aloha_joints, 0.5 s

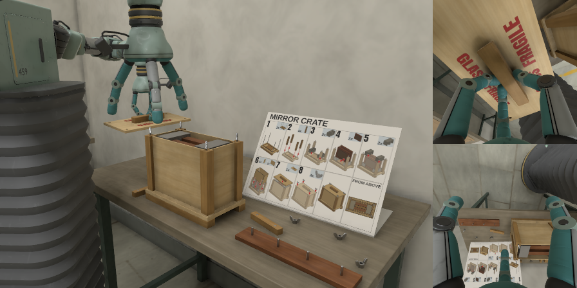R joints 102 46 -90 111 -118 117 97, 455 -219 1159, 0 0 -100, -34 94 0, 142, tips 0 -82 146, 71 41 147, -71 41 147. L joints 61 83 -67 138 -131 108 -25, 300 371 1038, 0 0 -100, 71 -70 0, 19, tips 0 24 147, 9 -11 143, -10 -11 143. Torso joints 483. Base. Camera 603 -849 1261, -4 96 -26, 100 4 -1
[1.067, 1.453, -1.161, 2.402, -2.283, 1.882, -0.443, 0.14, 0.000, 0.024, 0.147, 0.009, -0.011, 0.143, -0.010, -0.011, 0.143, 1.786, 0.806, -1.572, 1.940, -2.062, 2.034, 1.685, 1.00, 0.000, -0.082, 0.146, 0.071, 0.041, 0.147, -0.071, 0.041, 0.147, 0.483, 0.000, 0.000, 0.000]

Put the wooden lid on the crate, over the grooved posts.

[1.409, 1.005, -1.281, 2.229, -2.306, 2.167, -0.862, 0.03, 0.000, 0.013, 0.143, 0.010, -0.005, 0.142, -0.011, -0.006, 0.142, 1.787, 0.808, -1.570, 1.943, -2.061, 2.035, 1.686, 1.00, 0.000, -0.082, 0.146, 0.071, 0.041, 0.147, -0.071, 0.041, 0.147, 0.482, 0.000, 0.000, 0.000]
